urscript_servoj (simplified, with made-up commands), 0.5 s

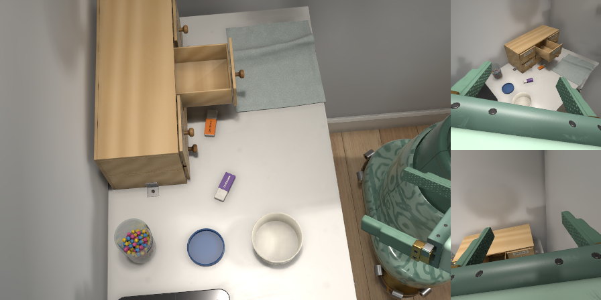R joints 20 17 -5 126 22 -78 -143, 553 -284 421, 97 -8 -21, -7 -100 6, 110. L joints 37 97 -61 135 113 5 122, 402 271 375, 73 -61 -33, -69 -66 -31, 105. Torso joints 477. Camera 617 507 1119, 1 -41 -91, -100 8 -4
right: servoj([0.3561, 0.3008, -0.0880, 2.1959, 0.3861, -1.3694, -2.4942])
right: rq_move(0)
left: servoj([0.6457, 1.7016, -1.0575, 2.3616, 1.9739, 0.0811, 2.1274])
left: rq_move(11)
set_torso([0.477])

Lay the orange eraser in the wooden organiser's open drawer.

right: servoj([0.3562, 0.3010, -0.0880, 2.1950, 0.3857, -1.3687, -2.4941])
left: servoj([0.5936, 1.5107, -1.1391, 2.2514, 1.4505, 0.2960, 1.7576])
left: rq_move(148)
